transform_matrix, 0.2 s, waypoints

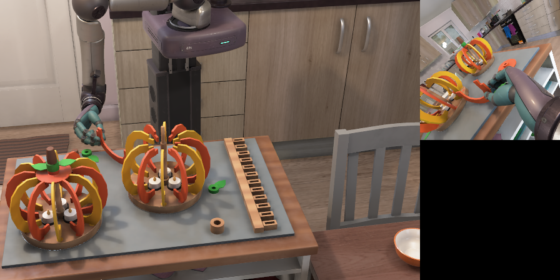R 291 -361 57, 91 32 -26, 34 -94 2, 1, tips 16 41 124, 20 58 125, 4 56 127, -10 40 66, -21 39 59. Base. Camera 1829 -633 1076, -77 31 -56, 37 93 1
matrix: 0.237 0.339 0.910 0.291 0.102 -0.941 0.324 -0.361 0.966 0.016 -0.258 0.057; gripper: 0.001; thumb: 0.016 0.041 0.124; index: 0.020 0.058 0.125; middle: 0.004 0.056 0.127; ring: -0.010 0.040 0.066; little: -0.021 0.039 0.059
base: 0.000 0.000 0.000

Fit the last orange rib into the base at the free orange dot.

matrix: 0.237 0.339 0.911 0.290 0.102 -0.941 0.324 -0.361 0.966 0.016 -0.257 0.059; gripper: 0.000; thumb: 0.016 0.051 0.121; index: 0.021 0.054 0.123; middle: 0.004 0.052 0.125; little: -0.021 0.039 0.060
